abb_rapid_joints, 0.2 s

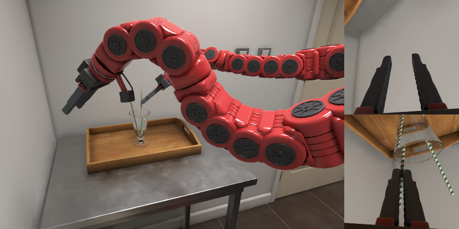R joints 39 25 -19 4 23 -19 -29, 859 -164 202, 65 40 -65, -37 91 20, 5. L joints 18 20 -11 23 -11 -36 -7, 792 260 334, 70 5 -71, -8 100 0, 32. Torso joints 775. Camera 337 637 548, 40 -83 -40, -90 -44 1
T_ROB_R: MoveAbsJ [39.2,24.9,-18.8,4.4,22.9,-18.6,-29.0], vmax, fine, tool0;
T_ROB_R: g_MoveTo 5.2;
T_ROB_L: MoveAbsJ [18.1,19.8,-10.6,23.1,-11.4,-35.8,-7.3], vmax, fine, tool0;
T_ROB_L: g_MoveTo 32.2;
Set_torso [775.4];

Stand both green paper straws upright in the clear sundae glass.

T_ROB_R: MoveAbsJ [39.5,24.9,-19.0,4.5,22.7,-18.7,-28.8], vmax, fine, tool0;
T_ROB_R: g_MoveTo 7.0;
